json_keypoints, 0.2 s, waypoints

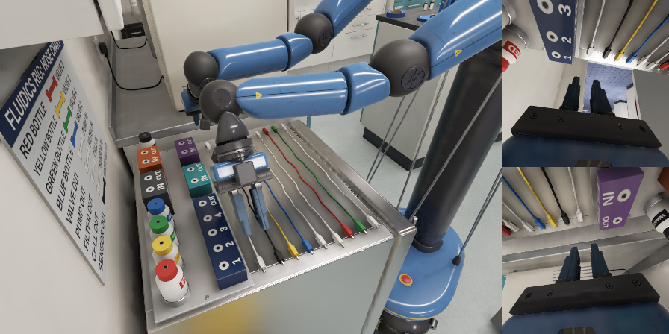R 698 -216 110, 0 -57 -82, 100 1 0, 23. L 701 220 111, 0 57 -82, -100 -1 0, 23. Base. Camera 803 557 517, -23 -75 -62, -94 35 -7
{"right": {"points": [697.4, -147.9, 208.2, 675.8, -216.6, 109.8, 719.2, -216.3, 109.6]}, "left": {"points": [701.3, 151.3, 209.5, 679.4, 220.0, 111.2, 722.4, 220.3, 111.2]}, "base": [0.0, 0.0, 0.000]}

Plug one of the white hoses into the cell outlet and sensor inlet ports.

{"right": {"points": [696.8, -148.3, 187.8, 675.2, -217.1, 89.4, 718.7, -216.7, 89.2]}, "left": {"points": [700.7, 150.8, 189.0, 678.9, 219.5, 90.7, 721.8, 219.8, 90.7]}, "base": [0.1, 0.1, 0.000]}
